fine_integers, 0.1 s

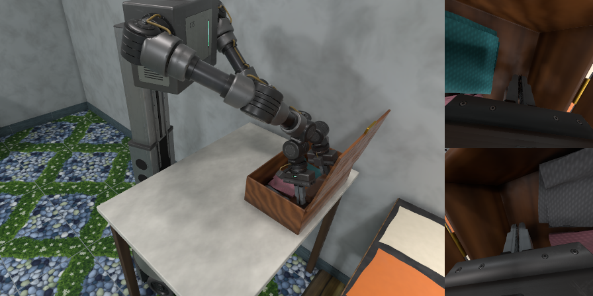R 600 -121 57, 30 -25 -92, -85 37 -38, 4. L 681 65 58, 38 -5 -92, 85 -37 37, 5. Base. Camera 563 -957 822, -27 78 -57, 94 35 4
60018,-12070,5740,-16025,24984,-5766,412,68100,6519,5779,23681,15847,4338,506,0,0,0

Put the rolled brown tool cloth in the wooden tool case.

60115,-12137,5233,-16014,24960,-5788,0,68223,6465,5277,23655,15841,4355,0,-12,-1,3
